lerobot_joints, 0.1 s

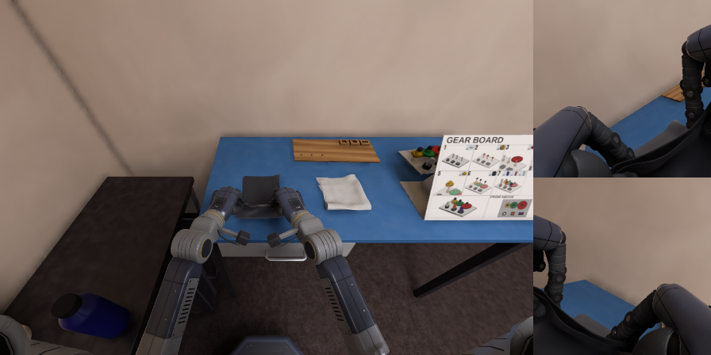R joints -16 -1 -3 108 7 -33 7, 512 -19 945, 50 38 -78, 81 13 58, 0, tips 15 36 125, 25 50 126, 6 52 127, -10 43 58, -21 41 53. L joints -8 -3 -3 112 8 -37 0, 514 85 945, 52 -25 -82, -82 12 -55, 0, tips 16 -36 126, 25 -49 125, 7 -50 126, -10 -42 58, -22 -41 52. Torso joints 615. Base. Head 0 46. Camera 113 0 1477, 70 0 -72, 0 -100 0
{"right_j1.pos": -15.8, "right_j2.pos": -1.3, "right_j3.pos": -3.3, "right_j4.pos": 107.6, "right_j5.pos": 7.4, "right_j6.pos": -32.7, "right_j7.pos": 6.8, "right_grip.pos": 0, "right_thumb_x.pos": 15.0, "right_thumb_y.pos": 35.9, "right_thumb_z.pos": 125.5, "right_index_x.pos": 24.5, "right_index_y.pos": 49.9, "right_index_z.pos": 125.6, "right_middle_x.pos": 6.1, "right_middle_y.pos": 51.6, "right_middle_z.pos": 126.8, "right_ring_x.pos": -9.9, "right_ring_y.pos": 42.5, "right_ring_z.pos": 57.8, "right_little_x.pos": -21.4, "right_little_y.pos": 40.8, "right_little_z.pos": 52.6, "left_j1.pos": -8.2, "left_j2.pos": -3.5, "left_j3.pos": -2.9, "left_j4.pos": 111.8, "left_j5.pos": 8.1, "left_j6.pos": -37.4, "left_j7.pos": 0.4, "left_grip.pos": 0, "left_thumb_x.pos": 15.8, "left_thumb_y.pos": -36.4, "left_thumb_z.pos": 125.6, "left_index_x.pos": 25.2, "left_index_y.pos": -49.3, "left_index_z.pos": 125.4, "left_middle_x.pos": 7.2, "left_middle_y.pos": -49.5, "left_middle_z.pos": 126.3, "left_ring_x.pos": -9.9, "left_ring_y.pos": -42.2, "left_ring_z.pos": 57.5, "left_little_x.pos": -22.0, "left_little_y.pos": -41.5, "left_little_z.pos": 51.9, "t1.pos": 614.8, "forward.pos": 0.0, "left.pos": 0.0, "turn_left.pos": 0.0, "pan.pos": 0.1, "tilt.pos": 45.8}

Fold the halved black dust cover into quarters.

{"right_j1.pos": -14.6, "right_j2.pos": 5.9, "right_j3.pos": -2.2, "right_j4.pos": 106.3, "right_j5.pos": 10.8, "right_j6.pos": -43.3, "right_j7.pos": 6.5, "right_grip.pos": 0, "right_thumb_x.pos": 15.9, "right_thumb_y.pos": 47.6, "right_thumb_z.pos": 122.2, "right_index_x.pos": 22.4, "right_index_y.pos": 43.7, "right_index_z.pos": 123.2, "right_middle_x.pos": 5.6, "right_middle_y.pos": 45.6, "right_middle_z.pos": 123.7, "right_ring_x.pos": -10.0, "right_ring_y.pos": 42.7, "right_ring_z.pos": 57.4, "right_little_x.pos": -21.4, "right_little_y.pos": 41.2, "right_little_z.pos": 52.4, "left_j1.pos": -7.7, "left_j2.pos": 4.9, "left_j3.pos": -2.4, "left_j4.pos": 110.4, "left_j5.pos": 8.3, "left_j6.pos": -49.8, "left_j7.pos": 2.4, "left_grip.pos": 0, "left_thumb_x.pos": 15.6, "left_thumb_y.pos": -47.4, "left_thumb_z.pos": 122.5, "left_index_x.pos": 22.5, "left_index_y.pos": -43.0, "left_index_z.pos": 122.7, "left_middle_x.pos": 6.1, "left_middle_y.pos": -43.4, "left_middle_z.pos": 123.2, "left_ring_x.pos": -10.1, "left_ring_y.pos": -42.2, "left_ring_z.pos": 56.9, "left_little_x.pos": -21.4, "left_little_y.pos": -41.0, "left_little_z.pos": 52.3, "t1.pos": 614.8, "forward.pos": 0.0, "left.pos": 0.0, "turn_left.pos": 0.0, "pan.pos": 0.2, "tilt.pos": 45.8}
